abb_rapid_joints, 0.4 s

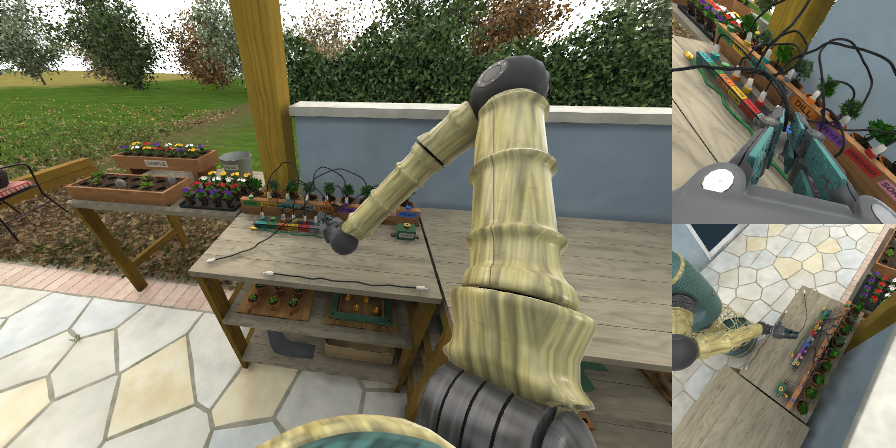R joints 143 44 3 129 4 63 127, 736 -441 116, 90 -28 -33, -21 -95 23, 12. Torso joints 570. Base. Head -36 35. Camera 122 -52 615, 66 -48 -57, -59 -81 0
MoveAbsJ [143.3,44.3,3.0,129.5,3.6,63.0,126.6], vmax, fine, tool0;
g_MoveTo 11.9;
Set_torso [569.5];
Set_base [0.0,0.0,0.0];
Set_head [-35.9,35.0];

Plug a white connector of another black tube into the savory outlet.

MoveAbsJ [133.3,43.4,12.5,124.8,8.5,80.2,133.1], vmax, fine, tool0;
g_MoveTo 0.0;
